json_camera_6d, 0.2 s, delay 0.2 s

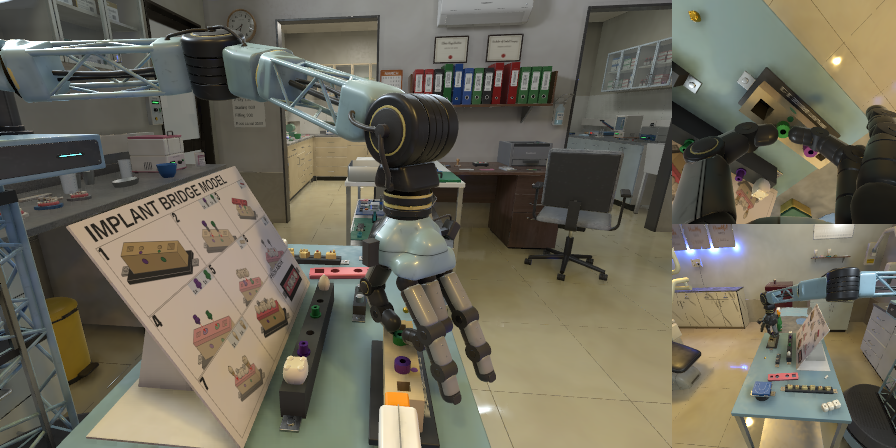R 91 155 500, 1 96 29, 54 24 -81, 11, tips 0 -19 157, 30 111 168, 0 16 159, -30 110 167. Camera 1224, -1 -96 -29
{"arm": {"position": [0.091, 0.155, 0.500], "rotation": [0.841, -0.168, 0.514, 0.541, 0.236, -0.807], "gripper": 0.011, "thumb": [0.000, -0.019, 0.157], "index": [0.030, 0.111, 0.168], "middle": [0.000, 0.016, 0.159], "ring": [-0.030, 0.110, 0.167]}}

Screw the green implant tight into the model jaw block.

{"arm": {"position": [0.090, 0.156, 0.500], "rotation": [0.830, -0.172, 0.530, 0.557, 0.233, -0.797], "gripper": 0.010, "thumb": [0.000, -0.019, 0.157], "index": [0.030, 0.111, 0.167], "middle": [0.000, 0.015, 0.159], "ring": [-0.030, 0.110, 0.167]}}
